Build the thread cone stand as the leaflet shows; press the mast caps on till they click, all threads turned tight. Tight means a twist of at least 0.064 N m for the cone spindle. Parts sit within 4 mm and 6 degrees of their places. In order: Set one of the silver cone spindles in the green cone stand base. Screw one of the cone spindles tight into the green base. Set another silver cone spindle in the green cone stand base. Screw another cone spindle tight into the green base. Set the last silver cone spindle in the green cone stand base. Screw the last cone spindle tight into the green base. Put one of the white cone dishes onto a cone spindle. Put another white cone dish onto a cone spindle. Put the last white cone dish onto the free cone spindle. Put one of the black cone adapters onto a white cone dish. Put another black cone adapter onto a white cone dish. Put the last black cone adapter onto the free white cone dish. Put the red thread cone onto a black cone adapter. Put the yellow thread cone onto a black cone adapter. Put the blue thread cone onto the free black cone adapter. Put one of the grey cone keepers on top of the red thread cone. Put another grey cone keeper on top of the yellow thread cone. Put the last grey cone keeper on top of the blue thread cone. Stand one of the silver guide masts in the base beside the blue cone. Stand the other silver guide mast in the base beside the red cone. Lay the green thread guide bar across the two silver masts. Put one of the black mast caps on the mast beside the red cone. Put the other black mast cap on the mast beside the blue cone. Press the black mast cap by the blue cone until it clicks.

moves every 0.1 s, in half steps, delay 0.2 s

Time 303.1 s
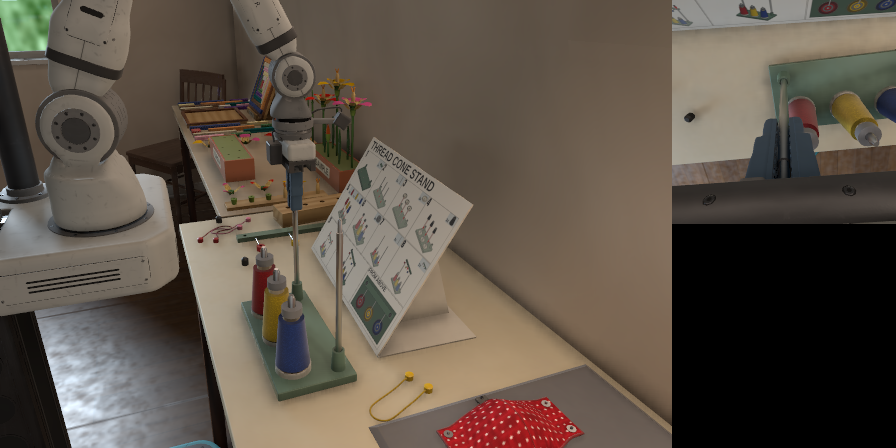C524 R483591471500600500534500406011e435454461

hold
hold
R500484500
R500466500
R500446500
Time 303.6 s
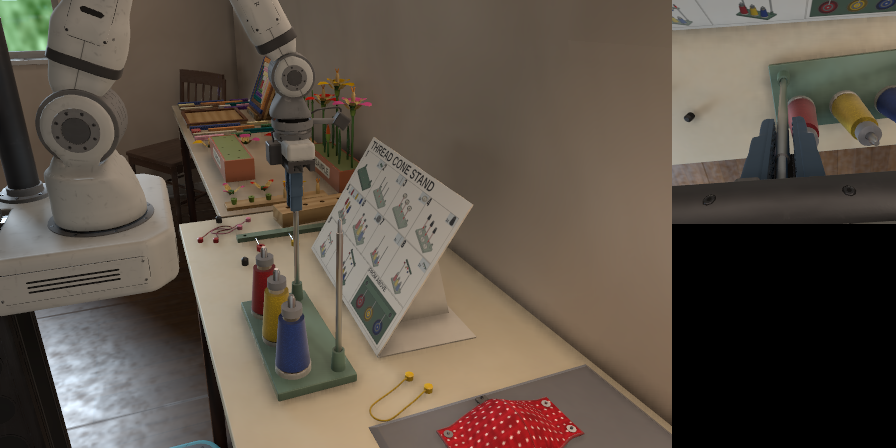C524 R483590471500600500534500406014e434454460

R500436500
R502430501
R501432502
R500440508500494500500
R496450522500484500528
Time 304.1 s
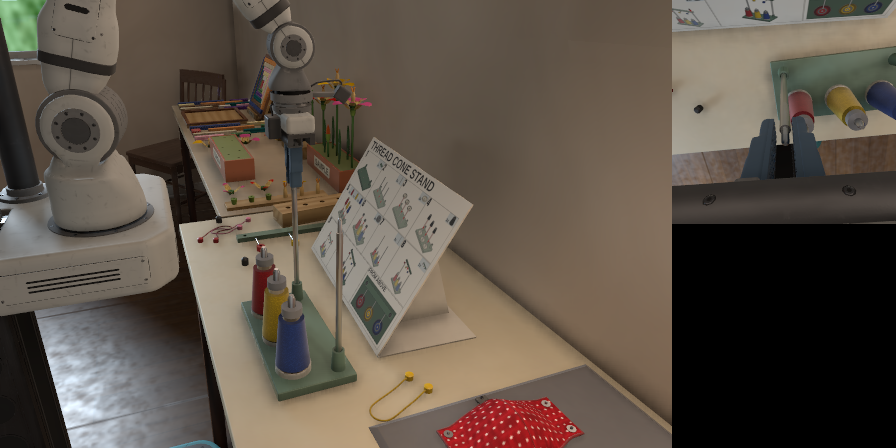C524 R483575471500600500534500406014e419450457

R489470551500464500500
R483488578500444500500
R480504594500426500500
R480512594500416500500
R480516590502410501500
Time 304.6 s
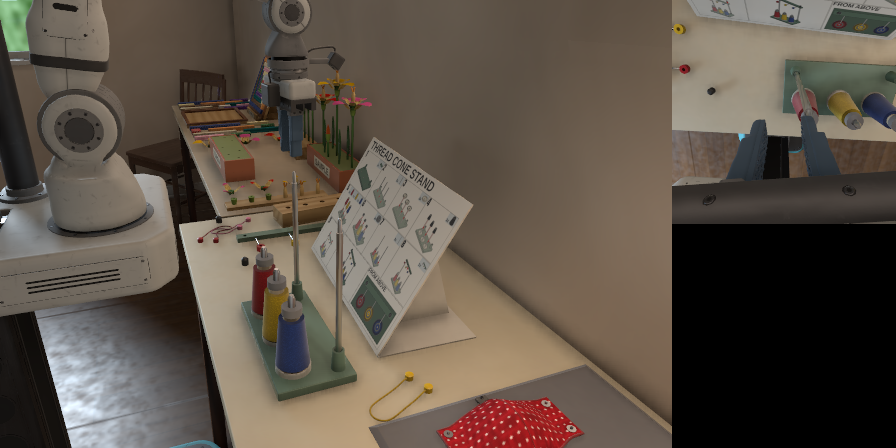C524 R480568483500600499560499420038e414449458

R481520586502408501500
R482522582502406501500
R483524578500406500500
R484526577500406500500
R484526577502406501500
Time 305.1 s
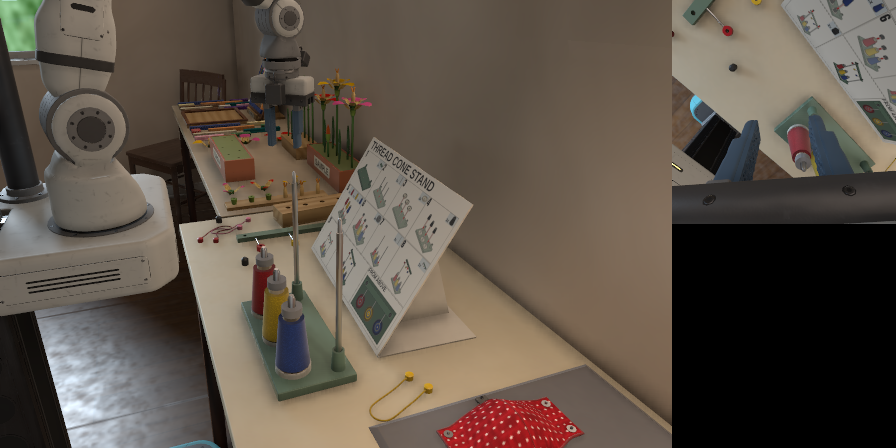C524 R475572505500600500599500487042e420451467

R484528575502406501500
R485530573502408501500
R483532572500408500500
R484534575500408500500
R484540575500408500500
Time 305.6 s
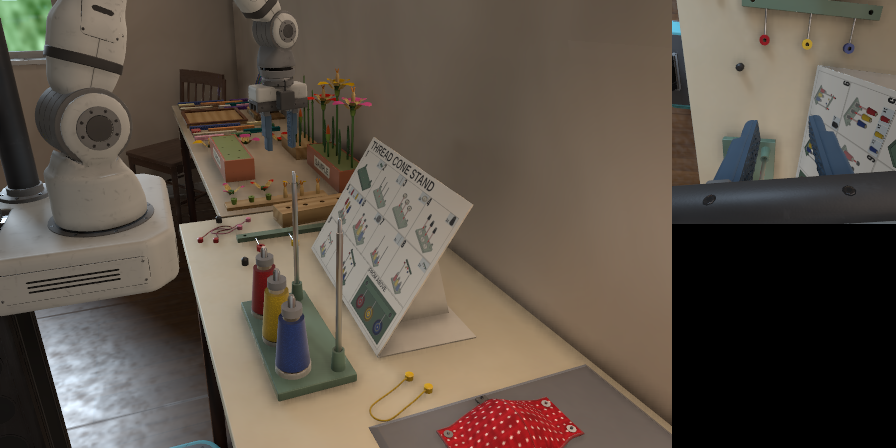C524 R471579524500600500577500564042e427455479

R484544575502408501500
R484552575502410501500
R483560570502414501500
R487568559500424500500
R489568543500438500500
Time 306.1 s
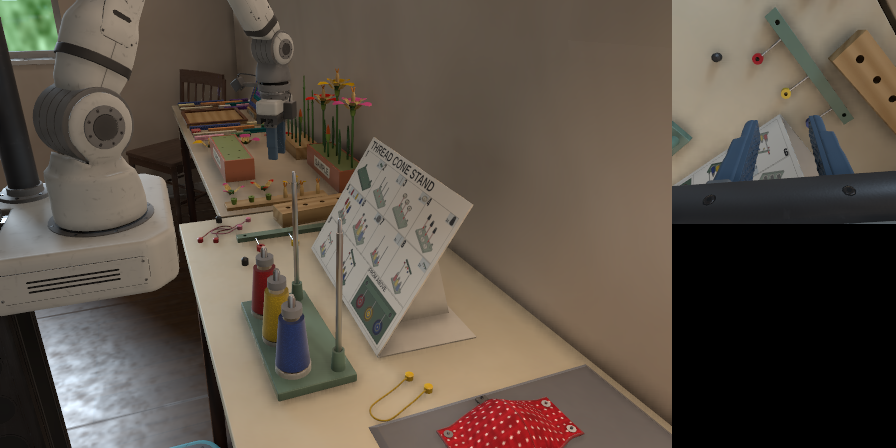C524 R467591543500600500507500600042e432463496

R495556526502458501500
R497538510502476501500
R499518502
hold
R500500500500500500500
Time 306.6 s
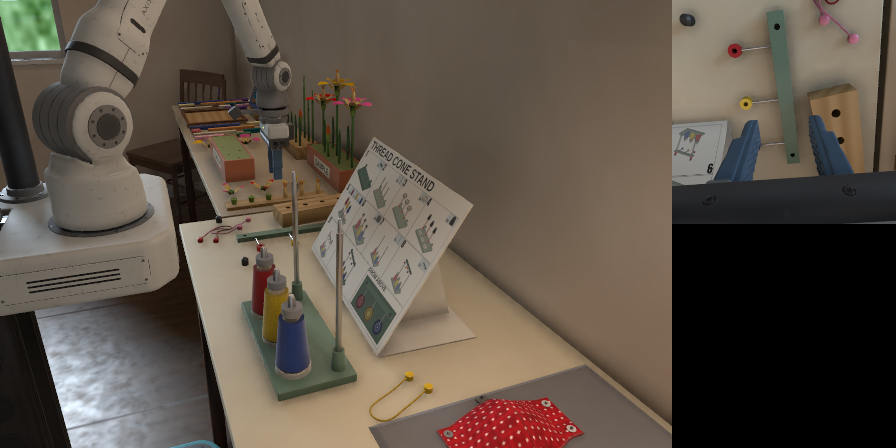C524 R466605551500600500467500594042e437470506

hold
R500502500
R500516500
R500534500
R502552501
R504564501
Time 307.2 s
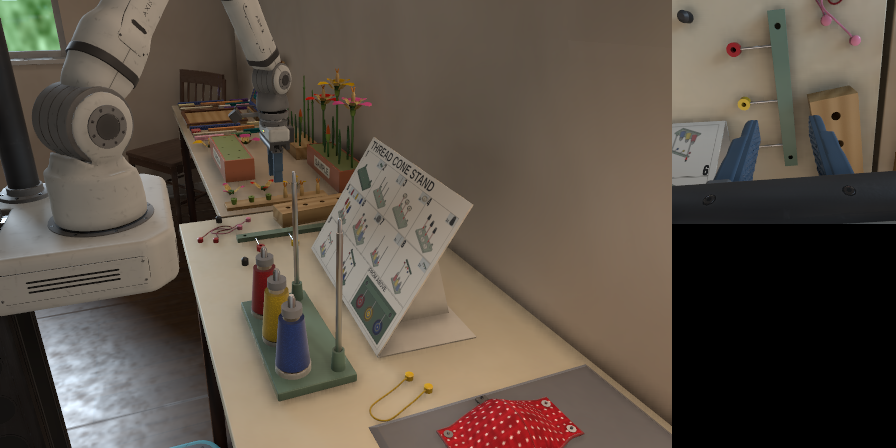C524 R466607551500600500466500594042e438472508

R504570501
R504572501
R504570501
R504570501
R504568501
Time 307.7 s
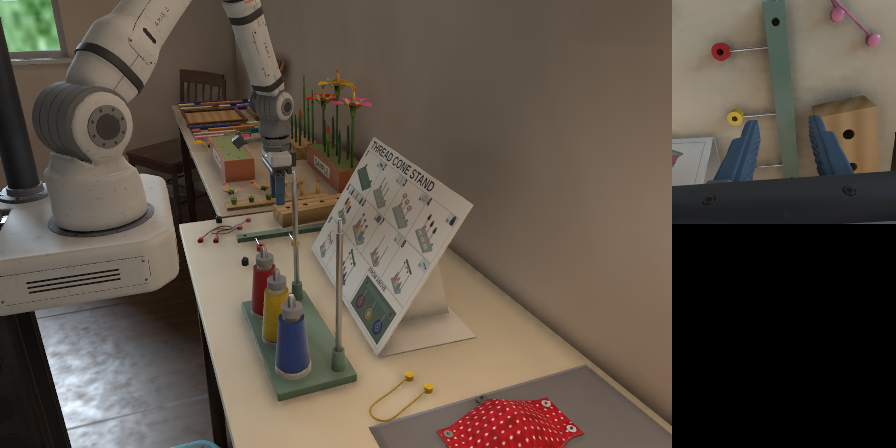C524 R467624551500600500466500594042e444484518

R504566501
R502558501
R500546500
R500526500
R500508500
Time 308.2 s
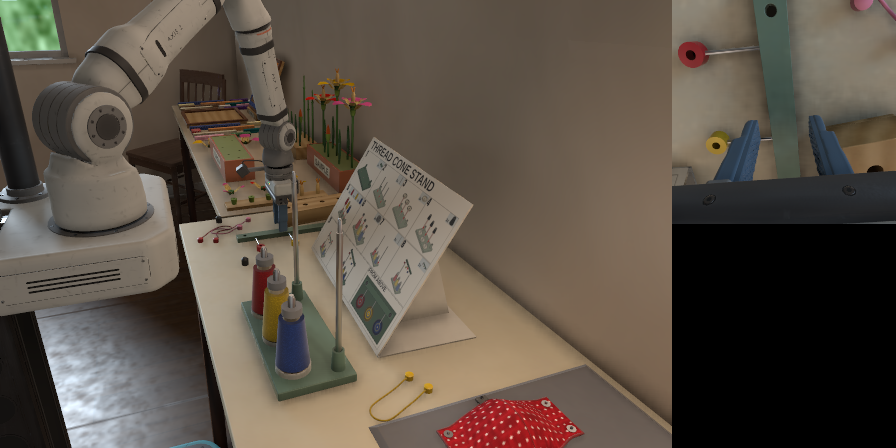C524 R467640552500600500466500594042e450496525

hold
R499498498500498500472
hold
R500500500
hold
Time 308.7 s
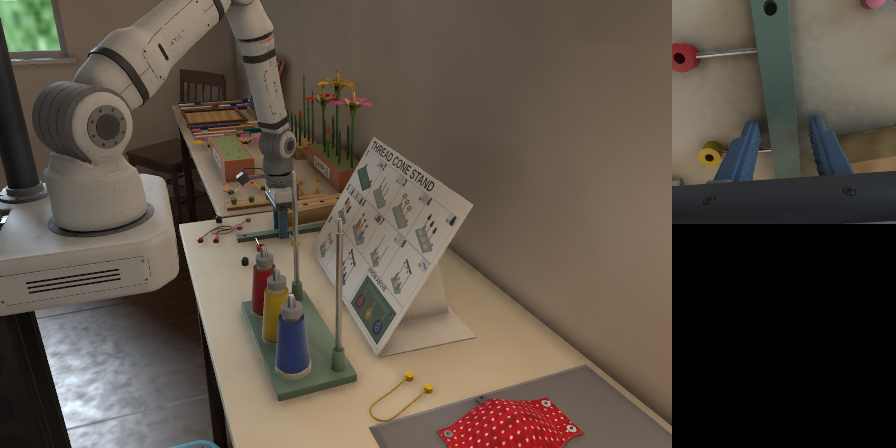C524 R467643552500600500466500594029e450497525

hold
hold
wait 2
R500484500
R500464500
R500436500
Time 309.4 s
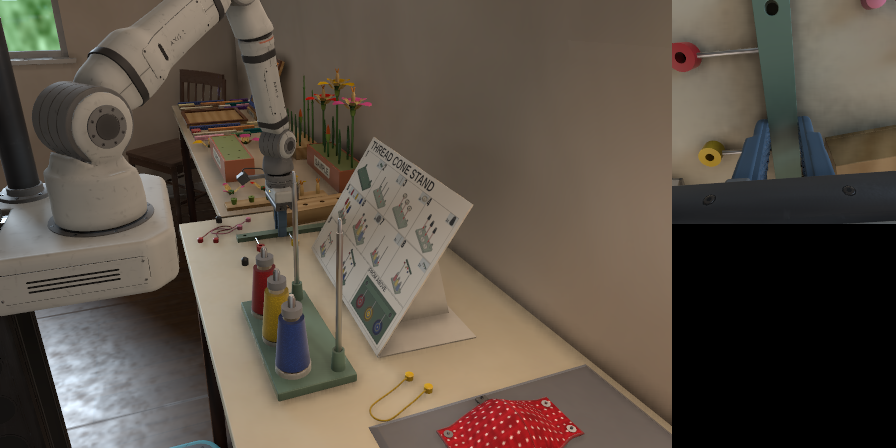C524 R467642552500600500466500594023e450496525

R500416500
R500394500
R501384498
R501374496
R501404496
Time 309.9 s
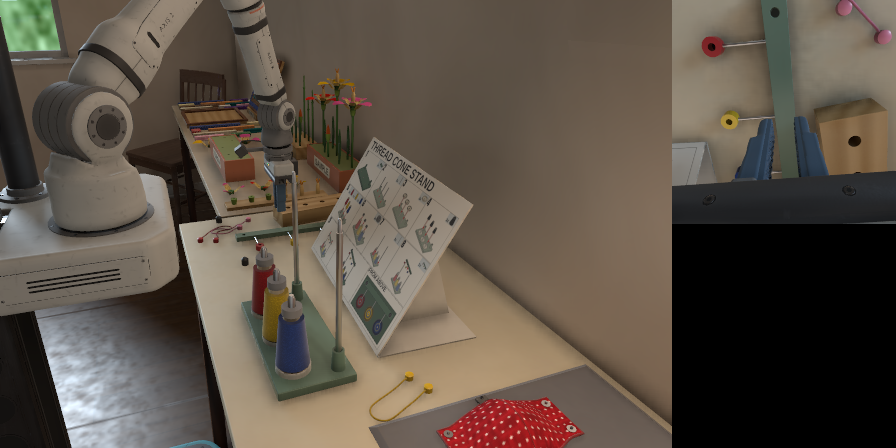C524 R467619552500600500466500594014e443479514

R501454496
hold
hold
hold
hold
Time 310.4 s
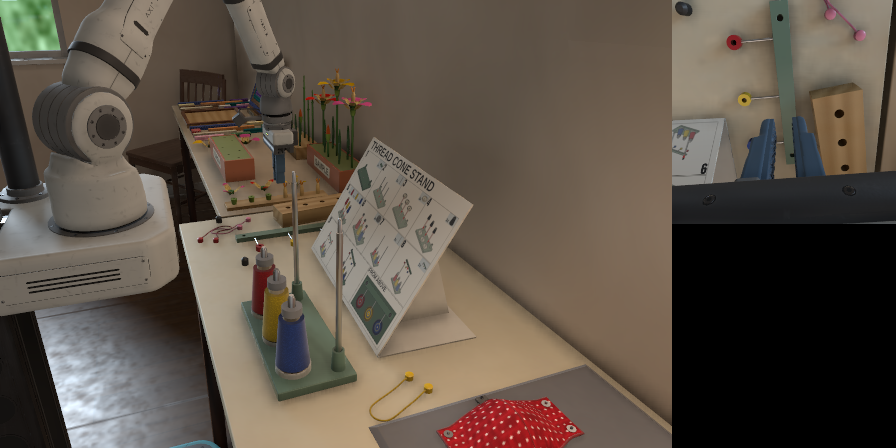C524 R468607551500600500466500594014e438472508

R500520500500500500528
R498544501
R498566501
R498578501
R498584501
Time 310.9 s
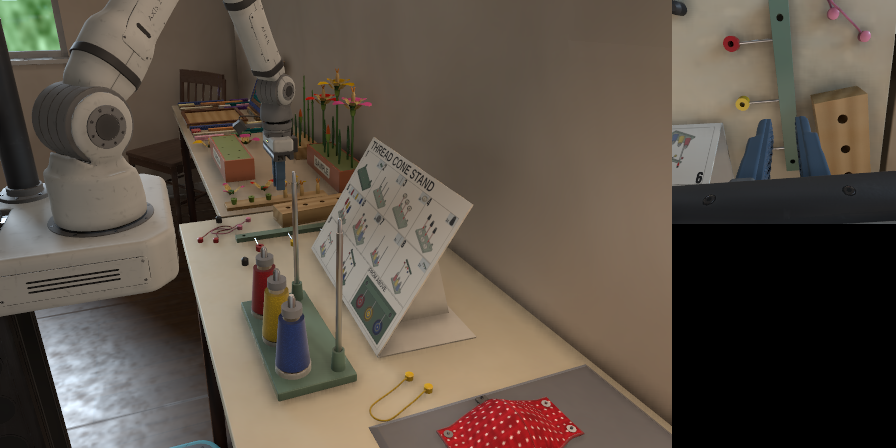C524 R467615551500600500466500594028e441476512

R498584501
R498580501
R496576501
R498564501
R499548502
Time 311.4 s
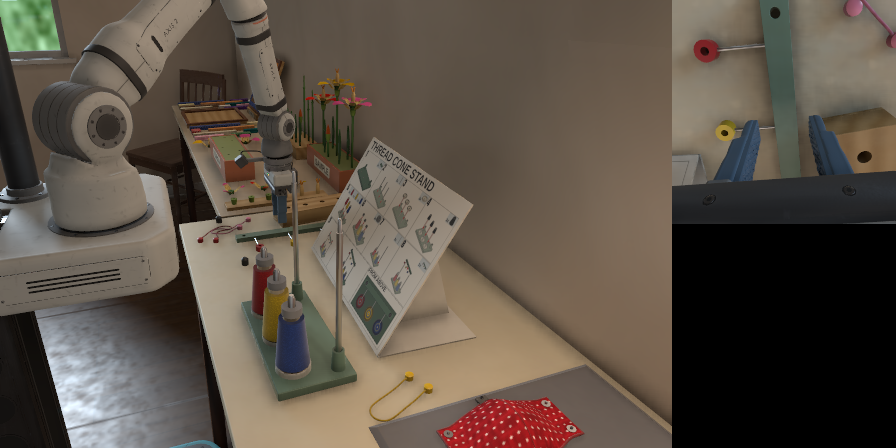C524 R467636551500600500466500594042e448491523

R500526500
hold
hold
R500500500501500498472
R500500500
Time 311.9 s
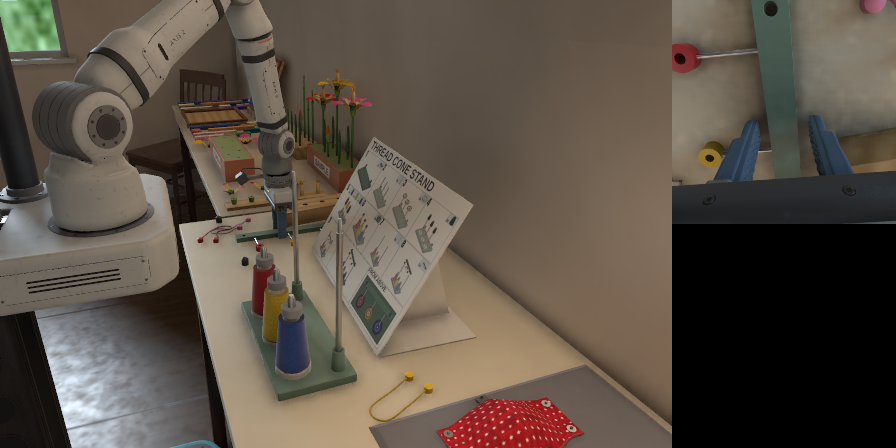C524 R467642552500600500466500594042e449496526

hold
hold
hold
hold
hold
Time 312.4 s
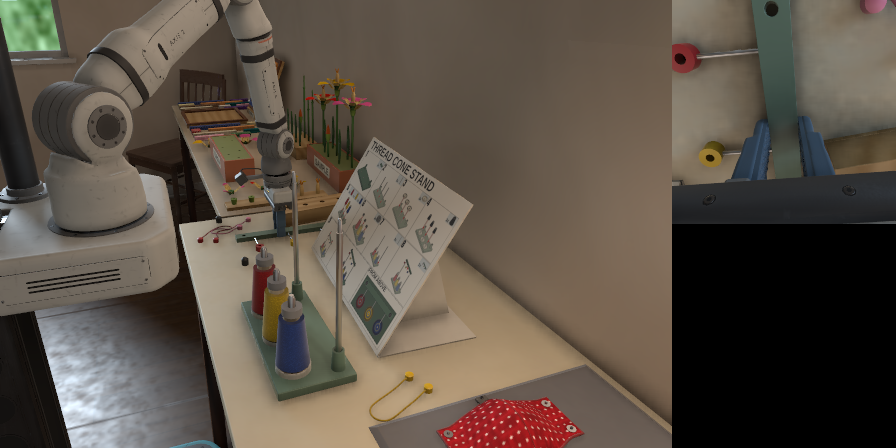C524 R467643552501600500466500594023e449496526

hold
R500482500
R500462500
R500436500
R500416500
R500394500
R501382498
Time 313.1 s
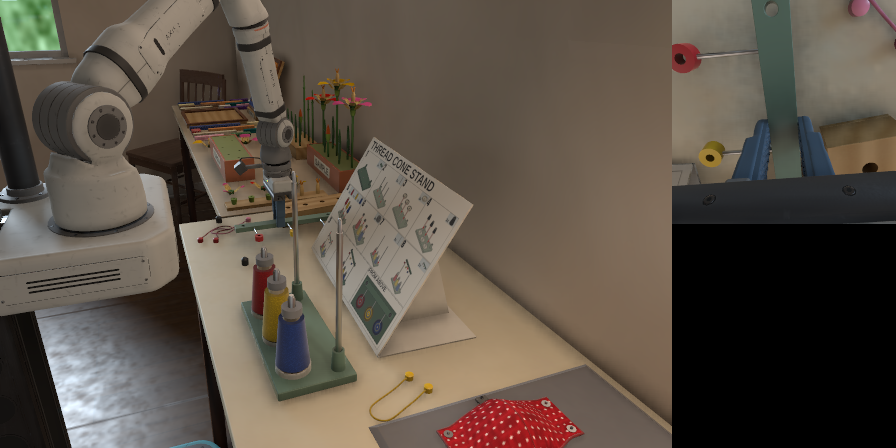C524 R467629552501600500466500594023e446487520

R501374496
R502372492
R503370488
R506372481
R509376469499504502500
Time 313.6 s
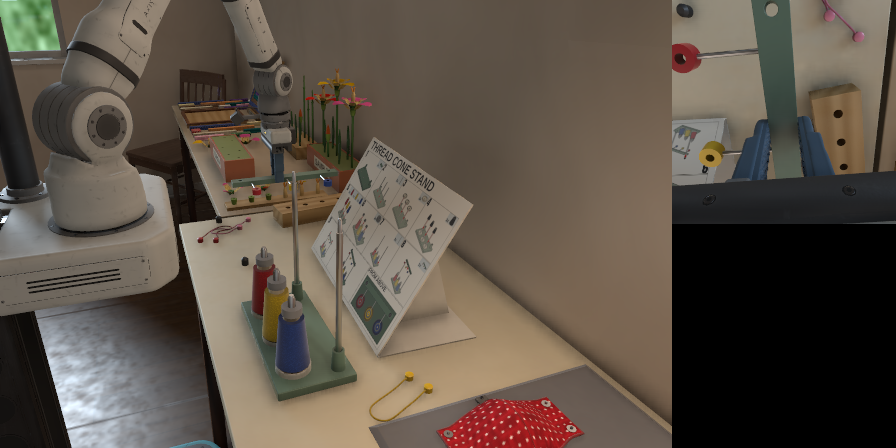C524 R467599550501600500466500594023e435467503

R512382453499510502500
R517396434500524500500
R521410414498536499500
R524430399498546499500
R527448389498552499500
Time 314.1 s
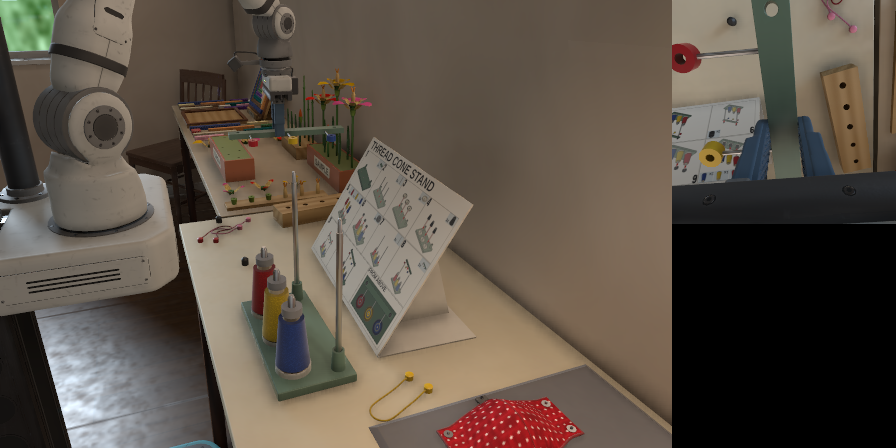C524 R470571536500600501480500598023e424454480

R528464383498556499500
R529474381498560499500
R531484380500562500500
R530490377500564500500
R530494377498564499500
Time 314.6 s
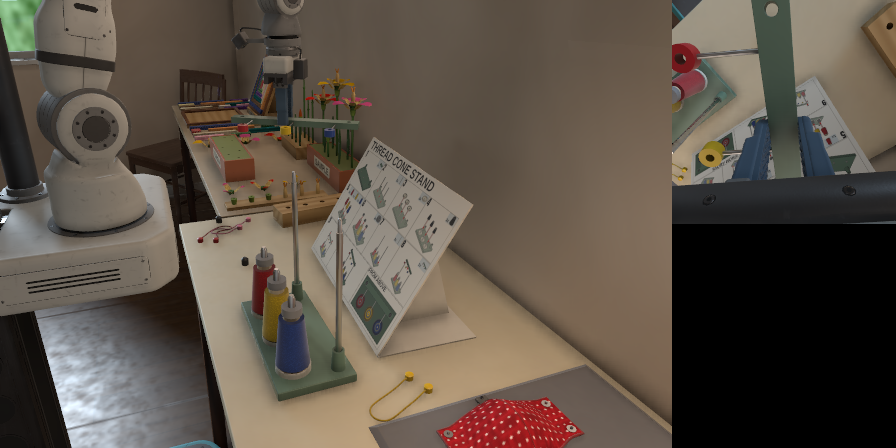C524 R477562507500600501529499596023e415450463

R530498377496564501500
R530502377498562501500
R532506378498560499500
R532510376498556499500
R530516377498550499500
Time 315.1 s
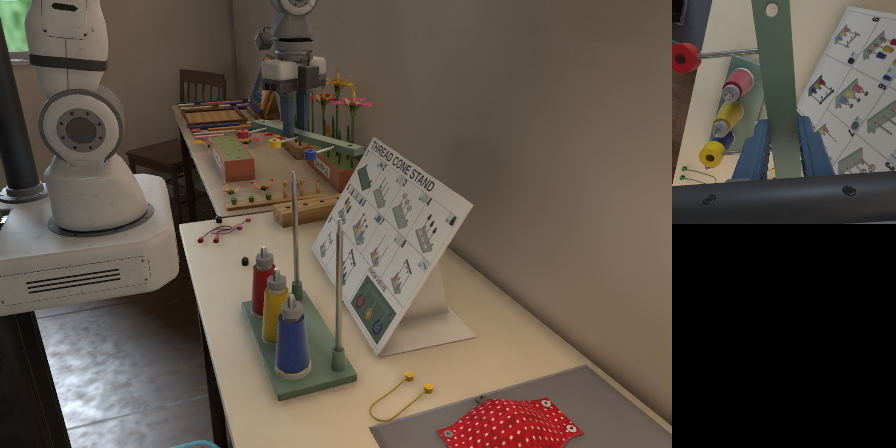C524 R485561476500600501574500567023e412449456

R528526390498542499500
R523532409498532499500
R516534440498520499500
R509530469498512499500
R503518488
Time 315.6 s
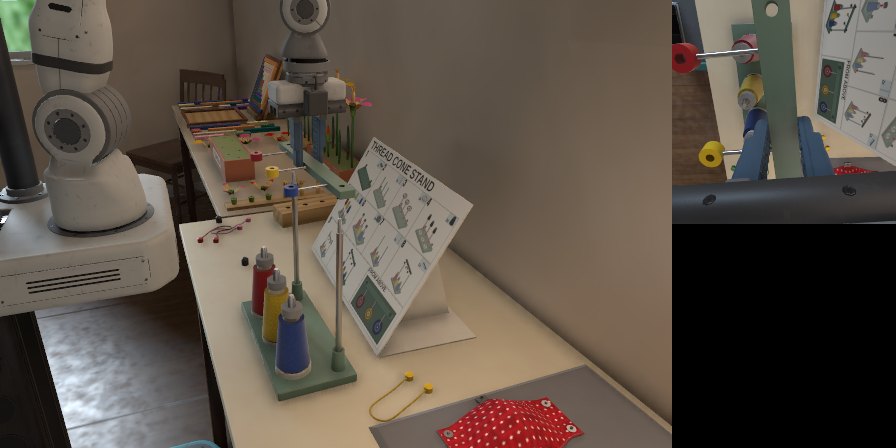C524 R490567451500600501592500539023e419450453

hold
hold
hold
R502506499
R506512495
R508516494498500499500
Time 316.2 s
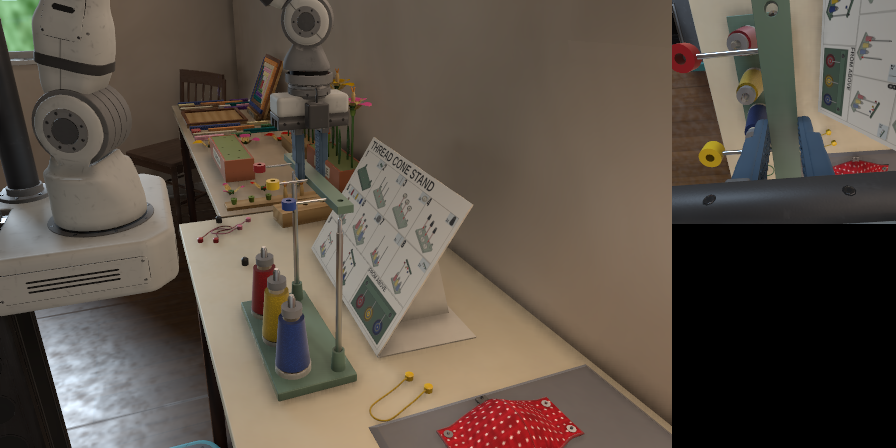C524 R491569450500600500593500537023e421450453

R508514494
hold
R501502498
hold
hold
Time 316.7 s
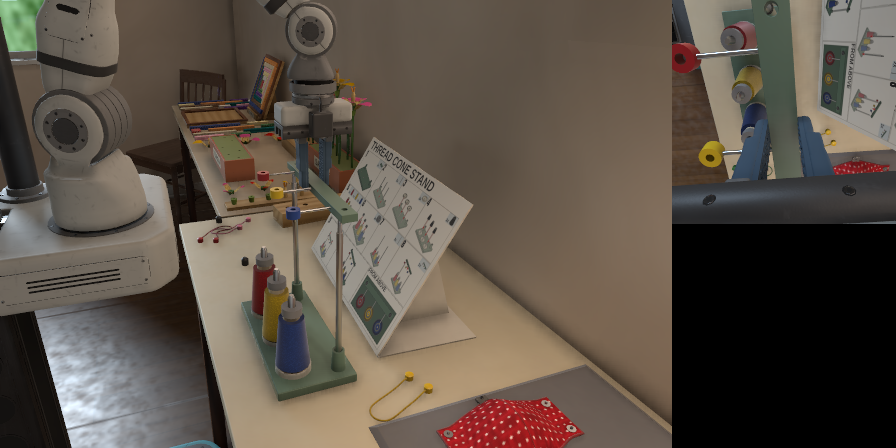C524 R492572449500600499593500537023e424451453

R500502500
R500506500
R500510500
R500512500
R500500500
hold
